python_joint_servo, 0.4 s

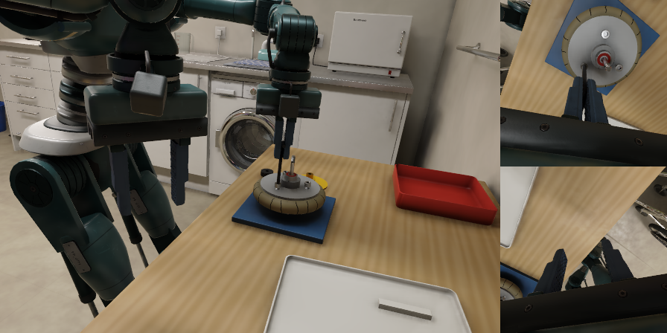R joints 72 96 -77 125 -92 85 -100, 307 -410 182, 0 0 -100, -77 -64 0, 49. L joints 85 -5 -95 74 -93 84 -2, 428 -108 145, -1 -1 -100, 99 15 -1, 5. Torso joints 437. Base. Camera 463 -737 371, -14 91 -38, 98 17 6
right.servo_j([1.252, 1.678, -1.350, 2.188, -1.600, 1.478, -1.745])
right.gripper.move(0.049)
left.servo_j([1.487, -0.082, -1.658, 1.300, -1.622, 1.464, -0.028])
left.gripper.move(0.005)
torso.move(0.437)
base.move(0.000, 0.000, 0.000)

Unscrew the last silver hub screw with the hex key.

left.servo_j([1.478, -0.076, -1.646, 1.298, -1.633, 1.471, 0.850])
left.gripper.move(0.000)
